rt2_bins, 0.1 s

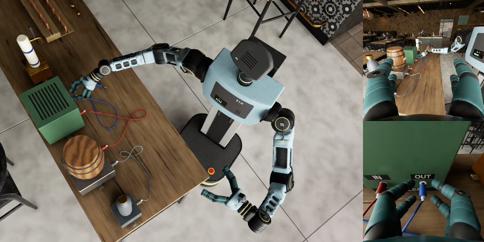R 426 -706 69, 80 -30 -51, -35 -94 0, 31, tips 19 -23 132, 19 23 131, -19 23 131, -19 -23 131. L 472 140 406, -15 -99 -7, -99 15 -2, 112, tips 19 66 131, 19 -66 131, -19 -66 131, -19 66 131. Base. Camera 879 77 1683, -38 -14 -91, -57 81 12

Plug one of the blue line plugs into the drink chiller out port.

0 128 128 128 128 128 128 200 128 133 128 128 124 128 128 123 128 128 133 128 128 128 128 128 128 128 0 128 128 128 128 128 128 128 128 128 128 128 128 128 128 128
